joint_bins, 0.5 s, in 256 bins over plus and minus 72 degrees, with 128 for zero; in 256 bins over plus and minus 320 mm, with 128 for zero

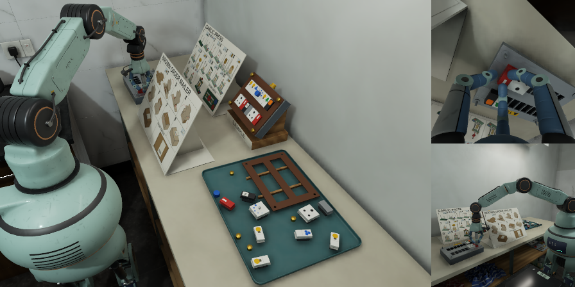R joints 30 61 58 3 57 -39, 570 -334 65, 1 0 -100, 99 14 1, 21, tips 0 -20 146, 16 8 145, -16 8 145. Torso joints 317. Base. Camera -752 -238 792, 73 -25 -64, -32 -95 0

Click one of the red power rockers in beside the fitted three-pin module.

128 114 145 128 125 128 58 128 127 128 129 129 128 127 129 128 128 128 128 128
